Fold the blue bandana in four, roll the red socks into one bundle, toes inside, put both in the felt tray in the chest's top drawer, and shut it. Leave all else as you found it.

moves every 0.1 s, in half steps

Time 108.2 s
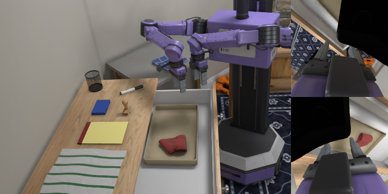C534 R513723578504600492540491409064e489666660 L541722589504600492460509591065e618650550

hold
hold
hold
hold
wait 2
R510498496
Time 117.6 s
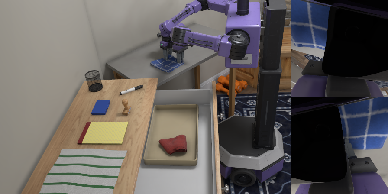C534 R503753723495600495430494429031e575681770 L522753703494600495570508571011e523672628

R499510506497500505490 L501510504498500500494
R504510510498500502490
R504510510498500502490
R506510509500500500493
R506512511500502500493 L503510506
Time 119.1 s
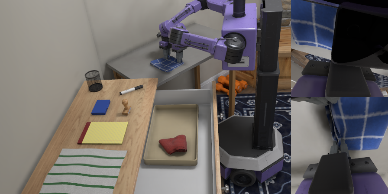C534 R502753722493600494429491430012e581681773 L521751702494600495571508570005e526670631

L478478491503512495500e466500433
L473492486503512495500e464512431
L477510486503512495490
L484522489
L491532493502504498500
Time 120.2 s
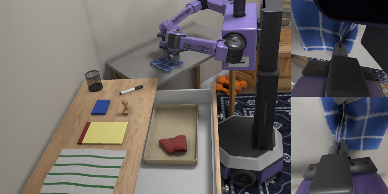C534 R502753722493600494429491430012e581681774 L516752699498600500577502563005e522672624

L514486514
L526484520
L533488525e493498485
L537496526e492508487
L535504527
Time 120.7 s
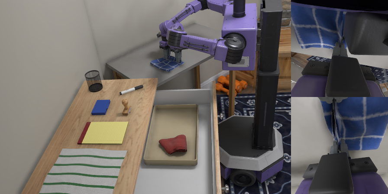C534 R502753722493600494429491430012e581681774 L521750702498600499577502563004e523670627

L530508521
L525512518500500500512
L525512518
L526512520498500500509
L530510523
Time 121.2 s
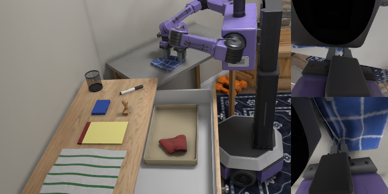C534 R502753722493600494429491430012e581681774 L526751705498600499577502564026e525671631

L535508525
L537508526498500502500
L535502527
L526484522498500502500
L511466514498500500517e483486470
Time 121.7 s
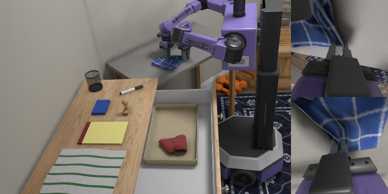C534 R502753722493600494429491430012e581681774 L533752709497600498577504563026e529671636

L482464499
L459478485498500500523
L447492476
L452504478498500502512
L467504485
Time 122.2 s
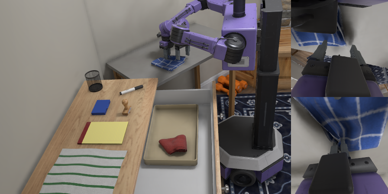C534 R502753722493600494429491430012e581681774 L527746706496600497577505563078e527668633

hold
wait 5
L499504506
hold
hold
hold
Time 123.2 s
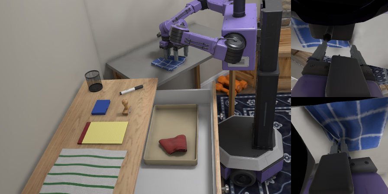C534 R502753722493600494429491430012e581681774 L524747705496600497577505563078e526668632

L509504517500488500487
L515504530500476500475e492508491
L521510541498468500500
L521516543498466500500
L515526532498476500500
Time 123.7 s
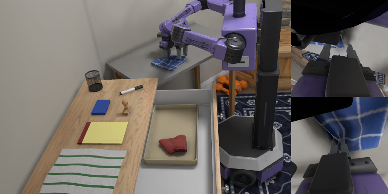C534 R502753722493600494429491430012e581681774 L527748710496600496567506574053e530670637

L508532521498486502500
L502536510
L501536506
L496526501
L493516497500500500489
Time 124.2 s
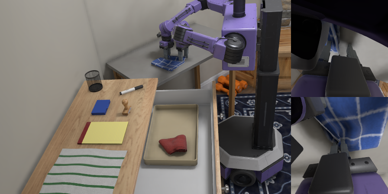C534 R502753722493600494429491430012e581681774 L528753712496600495562506578052e532672640

L488512492
L486512488498500502486
L481512485e464506455
L486512486498500500490e466504453
L483512485500500498500e463508451
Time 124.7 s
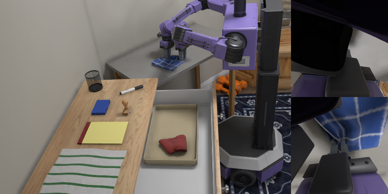C534 R502753723493600494429491430012e580681773 L527753710495600495562507578020e530672637

L486512488502500498490
L486512488
L488512490502500498494
L488510492502500498494
L491508495502502498494
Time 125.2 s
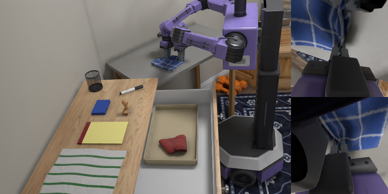C534 R502753723493600494429491430012e580681773 L525753708497600497562504578011e527672634

L493502497502504498494
L493496495504506497495
L490494489504510497500
L486496486502516498500
L485498484500520500500
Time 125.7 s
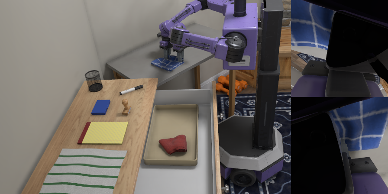C534 R502753723494600494429491430012e579681773 L524752706498600499565502576011e525671630

L483502483498522500500
L483502483498522500500
L483502485498520500500
L488502492500514500500
hold
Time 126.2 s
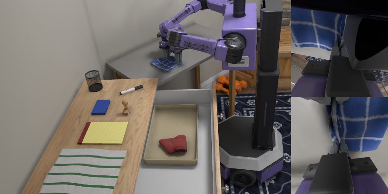C534 R502753723494600494429491430012e580681773 L520752701498600499575502566011e523671627

hold
hold
hold
hold
R508504509503500495500 L503502508498498500500
R512496512505500493510 L508500511498498500510
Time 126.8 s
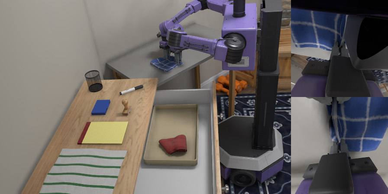C534 R502753723494600495429492430017e581681773 L520752701498600499576502564014e523671627

R517492519507500493506 L515500518498496500506e488508480
R522488525507500495506 L524500522498498500507
R529492530 L531502527
R534498535502500498500 L534502531
R537502536e493500495 L536504534
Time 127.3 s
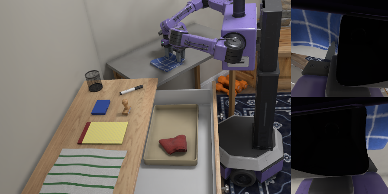C534 R506751727497600498429497430028e583679775 L524752705498600498576503565028e526672631

R537502538e495500497 L536500534
R534490533e491498495 L534488531
R527470530500500500504 L527470528500498500504e491486483
R511448527 L512456524500496502500e488480480
R492434528502500498508 L496452525500494502506
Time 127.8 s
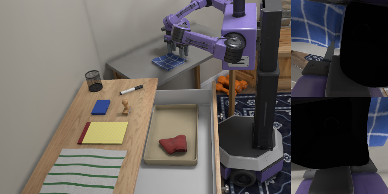C534 R511746733497600498429497430040e591679779 L530747711497600498575503566039e529670636

R469424532 L478458528498492502500
R453426534503500495507 L465472532496490503507
R451438533 L465486530496490503500
R458452527504500497503 L468492526496490503503
R475472518 L481496517
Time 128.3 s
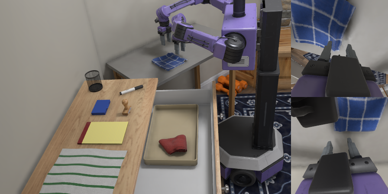C534 R503732739500600500429500430050e586673776 L523741716496600496570506571048e533669641

R489486510 L492496512
R501496506500500500500
hold
hold
hold
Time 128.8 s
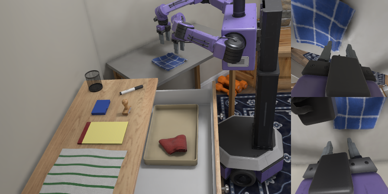C534 R502731740500600500429500429050e585672776 L523741717496600496570506571048e534669642

hold
L496516511500510502497
L491528518500518502500e476526480
L493528517e472538478
L496518513498510500500e469542471
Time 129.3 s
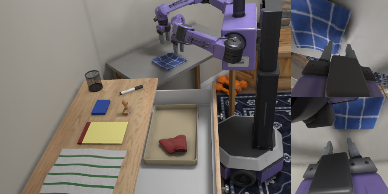C534 R502731740500600500429500429050e585672776 L522744719495600496575506566045e535673643

L497512507498504500500e466538467
L495520509500508500500
L494534513500512502500
L494542513
L498544511498506502500
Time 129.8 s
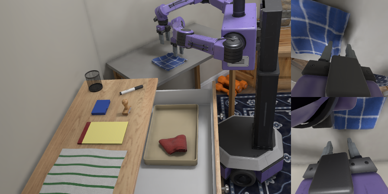C534 R502731740500600500429500429050e585672776 L521749720494600496579507561045e535680644

Re457492471 L499540506e478526475
L501536504e475526472
Re452496469 L496524501e470526465
L491514497500500500489e465518461
L489512496e465512459
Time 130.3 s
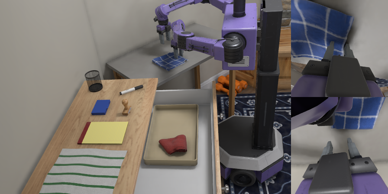C534 R502731740500600500429500429050e585672776 L521753720494600496579507561035e535684645

L485512492500500500490e462506456
L482510491500500500500e463506460
L484510490502500498492
L484510490501500496500
L484510490503500495491
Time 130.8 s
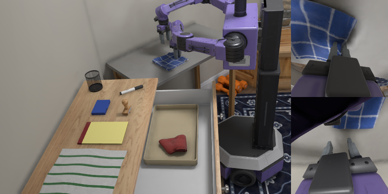C534 R502731740499600500429500429050e584672775 L519753719495600497579506561010e532685642

L482510491503500495500
L485510492505500495495
L489510494
L493510497502500498500
hold
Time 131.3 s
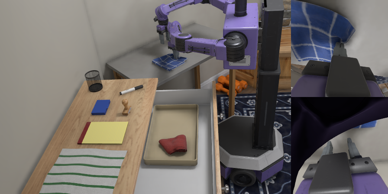C534 R502731740500600500429500429050e583672774 L517753717498600499579502561002e530686638

hold
hold
L503508504
L508508509500500500511
L512508512
L514508514502500498512
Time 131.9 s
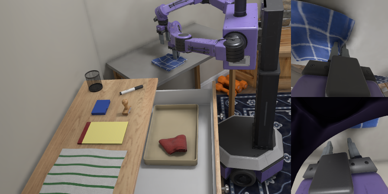C534 R502731740500600500429500429050e583672774 L517753718498600499579502561013e530686639

L517508515500500500500
L517510515498500502511
L519512517493500509500
L516512513490500512507
L512512512490500512500
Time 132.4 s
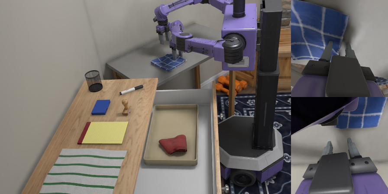C534 R501731739500600500429500429050e585672775 L520753719495600497579506561044e534685643

L505512507491500510500
L503512506e478516475
Le474528468
L503514506498500502492
L498514502497500505500e474526468
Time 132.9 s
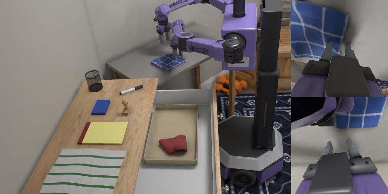C534 R502730739500600500429500429050e585672776 L520753720492599494579510561035e536687645

L491512497493500509490e475514470
L487514494493500509500
L482514491493500509490
L478514490
R495506497 L475514486497500505491
